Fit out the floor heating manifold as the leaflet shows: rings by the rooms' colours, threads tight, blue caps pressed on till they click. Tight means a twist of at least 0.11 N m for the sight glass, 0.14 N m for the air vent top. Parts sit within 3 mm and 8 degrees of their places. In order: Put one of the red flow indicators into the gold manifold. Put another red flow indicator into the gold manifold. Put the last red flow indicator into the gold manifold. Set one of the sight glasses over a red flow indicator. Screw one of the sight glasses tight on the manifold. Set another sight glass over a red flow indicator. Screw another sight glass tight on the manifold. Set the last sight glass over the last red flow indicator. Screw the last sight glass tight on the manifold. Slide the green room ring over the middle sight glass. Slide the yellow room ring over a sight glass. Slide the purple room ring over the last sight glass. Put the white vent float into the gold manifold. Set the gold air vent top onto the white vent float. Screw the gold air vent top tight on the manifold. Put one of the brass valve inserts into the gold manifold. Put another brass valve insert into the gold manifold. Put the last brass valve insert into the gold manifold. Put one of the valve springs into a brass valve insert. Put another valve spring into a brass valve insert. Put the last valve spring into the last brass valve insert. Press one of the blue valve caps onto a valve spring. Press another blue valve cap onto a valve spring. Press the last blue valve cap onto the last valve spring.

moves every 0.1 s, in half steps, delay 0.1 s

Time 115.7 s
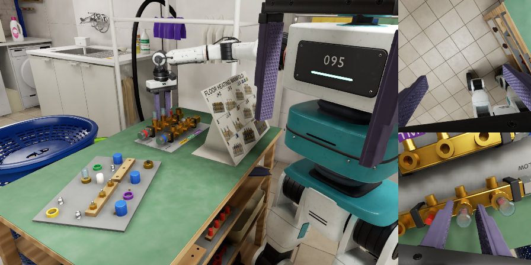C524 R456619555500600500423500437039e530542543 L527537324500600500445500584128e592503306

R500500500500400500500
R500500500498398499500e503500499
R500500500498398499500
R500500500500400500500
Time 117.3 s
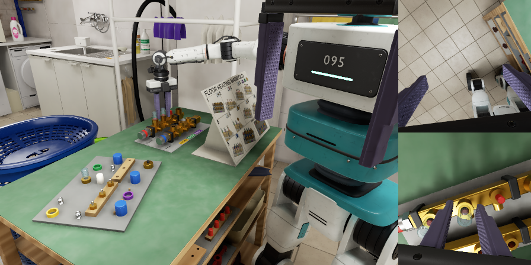C524 R456619555500600500580500560039e530541543 L527537324500600500445500584128e592503306

R500500500500414500500
R500500500500456500500
R500500500500488500500
hold
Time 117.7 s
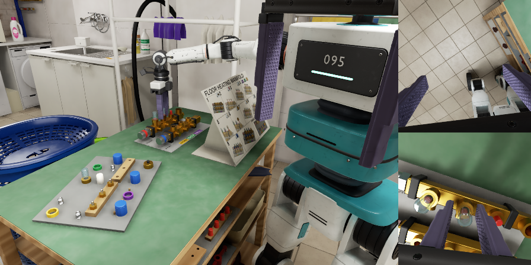C524 R456619555500600500534500594039e530541543 L527537324500600500445500584128e592503306

hold
R500500500500500500462
hold
hold
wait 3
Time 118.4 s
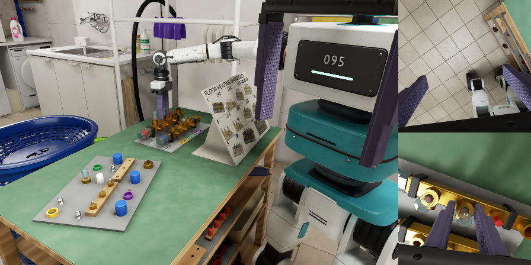C524 R456619555500600500533500594029e530541543 L527537324500600500445500584128e592503306

R498500499500516500500e498504499
R500500500500552500500
R500500500500582500500e500504500
R500500500500594500500
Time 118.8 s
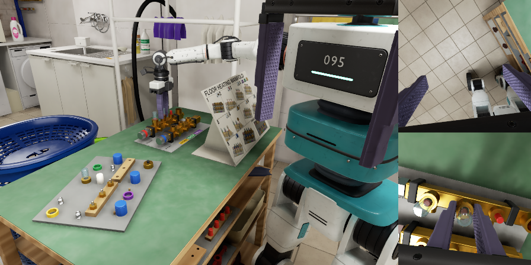C524 R456619555500600500549500587029e530541543 L527537324500600500445500584128e592503306

R500500500500594500500
R500500500500594500500e500504500
R500500500500594500500
R500500500500594500500
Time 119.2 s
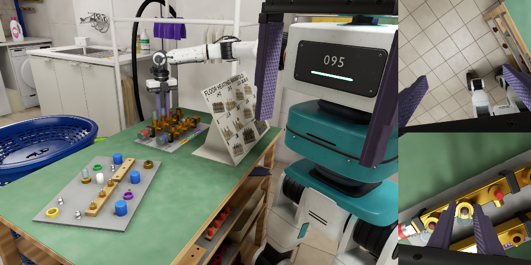C524 R456619555500600500594500533029e530541543 L527537324500600500445500584128e592503306

R500500500500594500500e500500500
R500500500500594500500
R500500500500596500500e500502500
R500500500500596500500
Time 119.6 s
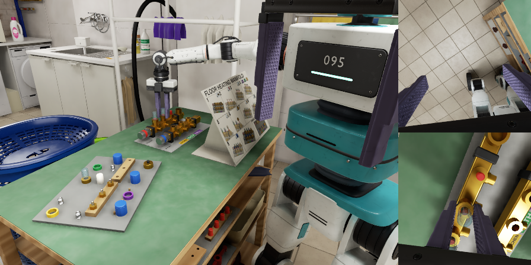C524 R456619555500600500593500463029e530541543 L527537324500600500445500584128e592503306

R500500500500582500500e500502500
R502500501501544498500
hold
R501500498500502500500
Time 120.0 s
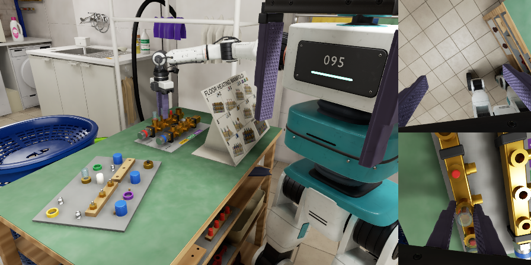C524 R456619555500600500560500420029e530541543 L527537324500600500445500584128e592503306

hold
hold
R500500500500500500514
R500500500500500500510
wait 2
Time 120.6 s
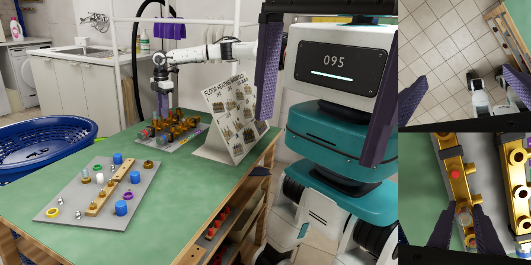C524 R456619555500600500559500420029e530541543 L527537324500600500445500584128e592503306

hold
hold
R500492500
R500468500
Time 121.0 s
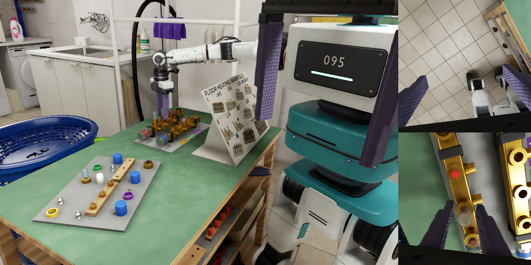C524 R456619555500600500559500420039e530541543 L527537324500600500445500584128e592503306

R500444496500498500500
R495428485500492500500e500498500
R488432470501484498500e487496495
R478460451501474496500e478492490
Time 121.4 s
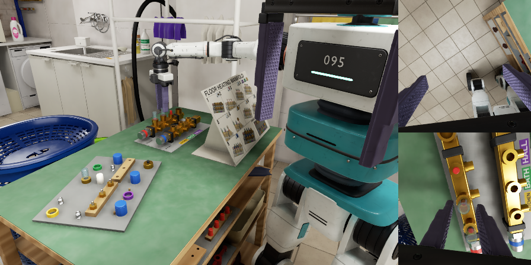C524 R456608554500600500562500421039e530541543 L527537324500600500445500584128e592503306

R472484438503466497500
R472496434503462497500
R472500434501462498500
R472502434501462498500
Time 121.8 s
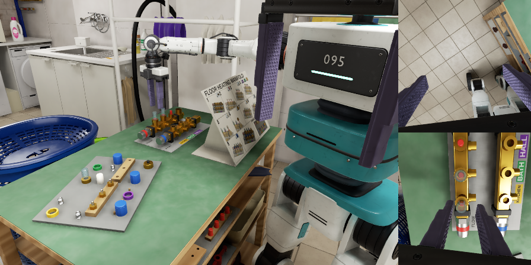C524 R450603541501600502579500438039e524538541 L527537324500600500445500584128e592503306

R472502434503464499500
R470504433503464499500
R471506436503462499500
R471506436503462499500
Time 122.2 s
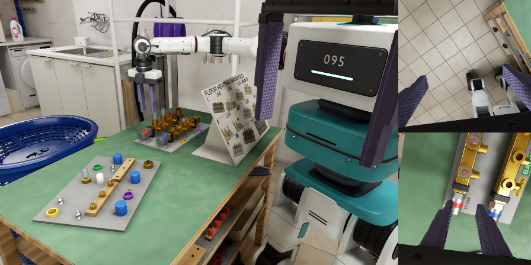C524 R444603527502600505593500463039e516535536 L527537324500600500445500584128e592503306

R470506433500464500500
R470506433502464501500
R471508436502464501500
R472508434502464501500
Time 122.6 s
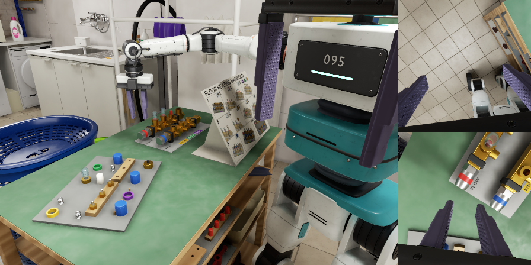C524 R437605512501600507600500491039e508532530 L527537324500600500445500584128e592503306

R469508435502464501500
R469508435502462501500
R470508433502462501500
R470508433502464501500e468490456
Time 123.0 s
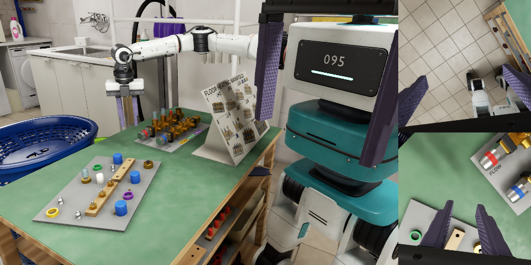C524 R430607497498600509598500520039e499530522 L527537324500600500445500584128e592503306

R469510435504464501500e467486451
R469510435503464503500
R470510433501462503500
R469512435501462503500
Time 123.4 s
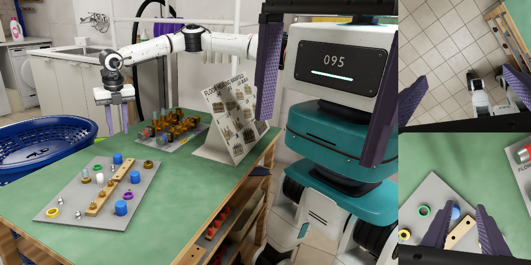C524 R423609483495599510589500546039e492528511 L527537324500600500445500584128e592503306

R469512435501464503500
R470512433501464503500
R470512433503464503500
R468514432503464503500
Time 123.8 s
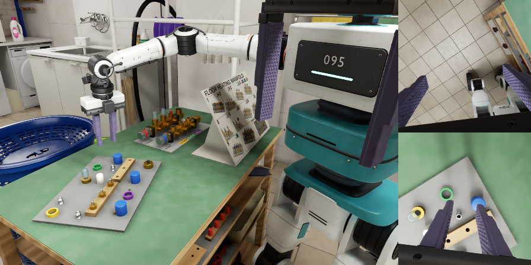C524 R416611468491599510572500570039e486529499 L527537324500600500445500584128e592503306

R468514432501462503500
R470516433501462503500
R471518436500466504500
R476522446500470504500
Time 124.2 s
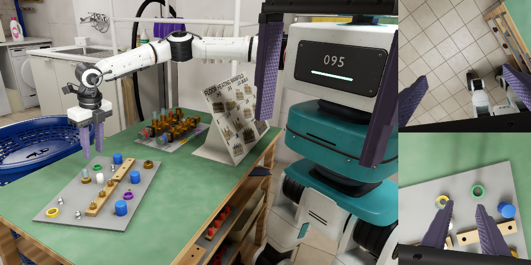C524 R409615453487599508549499587039e481532485 L527537324500600500445500584128e592503306

R483522461501478503500
R491512479499490502500
hold
hold
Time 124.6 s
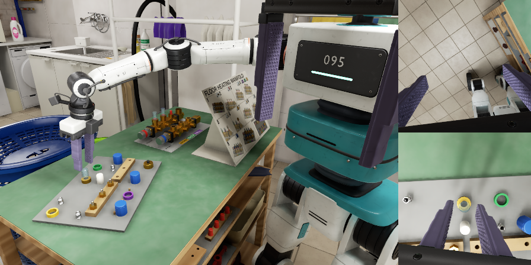C524 R405619444484599506534500594039e480536476 L527537324500600500445500584128e592503306

hold
hold
R497520503500500500492
R494540504
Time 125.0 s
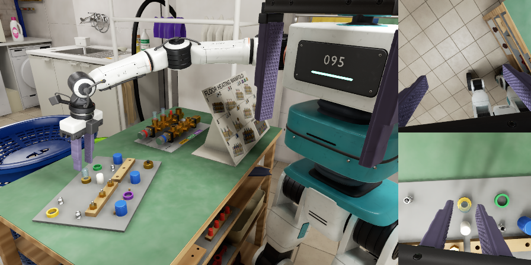C524 R405619444484599506534500594039e480536476 L527537324500600500445500584128e592503306

R497546503
R500536500
R500520500
hold
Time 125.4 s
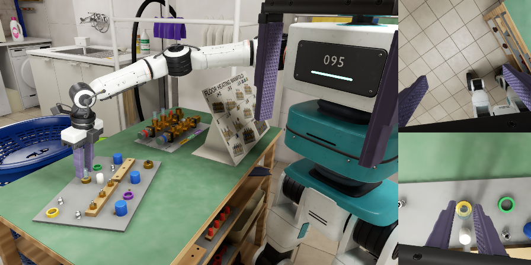C524 R405627445484599506534500594031e481541473 L527537324500600500445500584128e592503306

hold
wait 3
R500500500500500500484
hold
hold
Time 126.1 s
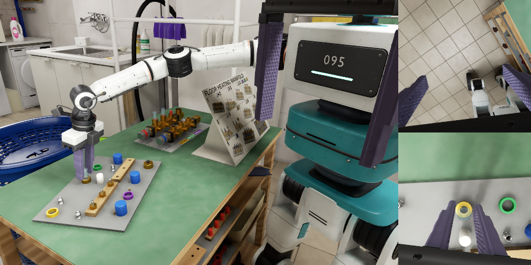C524 R405628445484599506534500594031e481542473 L527537324500600500445500584128e592503306

hold
hold
hold
R500486500
R500462500
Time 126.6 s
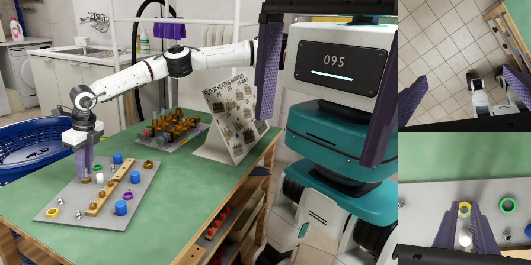C524 R405628445484599506534500594021e481542473 L527537324500600500445500584128e592503306

R506442513500502500500
R518434537500508500500
R530440563501512498500
R537456583501516498500e520464593
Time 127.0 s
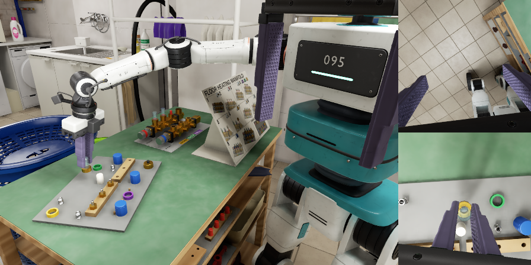C524 R406617448483598506536500593021e481534481 L527537324500600500445500584128e592503306

R542466593499518497500e528470596
R545470596499518497500
R547472597501520498500
R545474596501520498500
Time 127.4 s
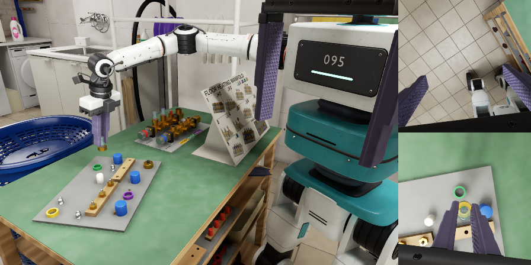C524 R415608468485598508548501588021e487528503 L527537324500600500445500584128e592503306

R544476598501518498500
R544476598501518498500
R545476596501520498500
R545478596501520498500
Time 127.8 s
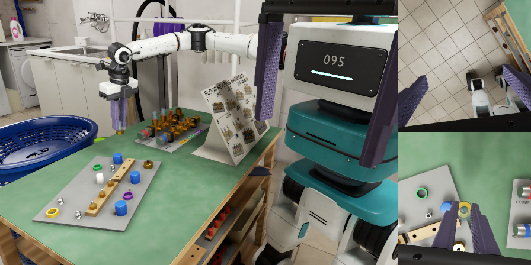C524 R425603489486599510560501580021e499529521 L527537324500600500445500584128e592503306

R544480598501518498500
R544480598500518500500
R546482599502520501500
R547484597503520499500e556528534
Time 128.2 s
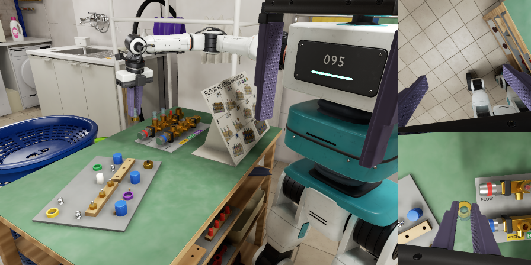C524 R436598511487599511571501570021e513533534 L527537324500600500445500584128e592503306

R545486596501520498500e553532529
R544490598501520498500
R545492601501518498500
R546496599503518499500
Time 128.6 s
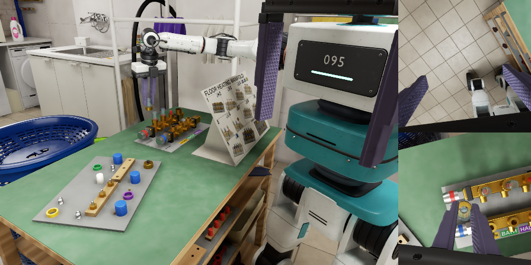C524 R446595532490599513581501559021e525540541 L527537324500600500445500584128e592503306

R547502597502520501500
R544508598502520501500e543520512
R544520594500518500500e533522508
R540540586501516498500e534516506
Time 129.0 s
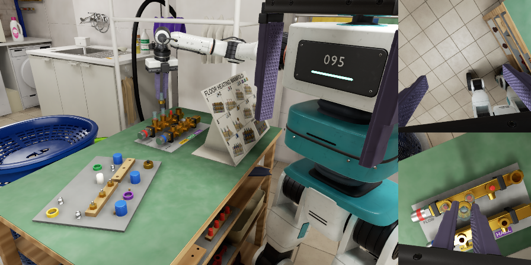C524 R457595554492599515589501546021e536544544 L527537324500600500445500584128e592503306

R530552567503514499500e528512504
R517556539e518508503
R507542515e508508501
R503518503
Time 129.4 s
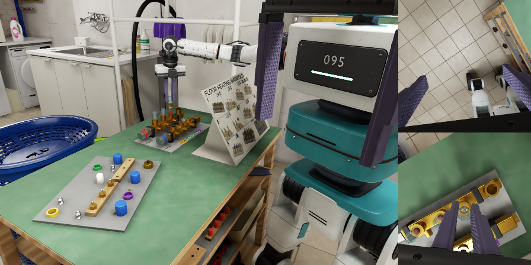C524 R463606568494599516593500538021e541547545 L527537324500600500445500584128e592503306

R500502500
R500498500500502500500
hold
hold
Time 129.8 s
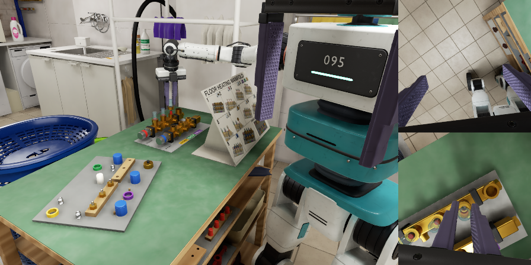C524 R464608569494599516593500537021e542548545 L527537324500600500445500584128e592503306

R499508497
R499516497
R500518500
R500518500
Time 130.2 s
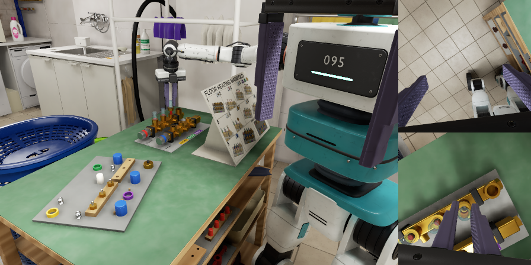C524 R464610569494599516593499537021e542548545 L527537324500600500445500584128e592503306

R500516500
R500514500
hold
hold
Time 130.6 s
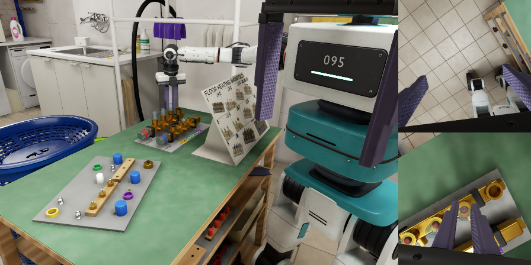C524 R464613569494599516593500537021e542548545 L527537324500600500445500584128e592503306

hold
R498504499500500500518
hold
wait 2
R500500500
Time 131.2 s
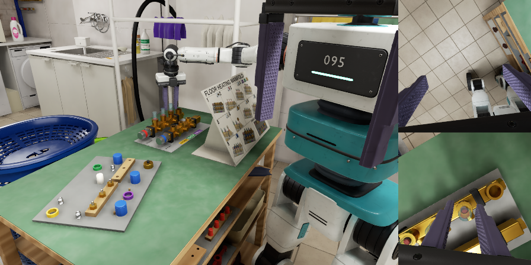C524 R464614569494599516593500537039e542548545 L527537324500600500445500584128e592503306

hold
R501504498494500498500
R501514498487500495500
R501520496481500493500
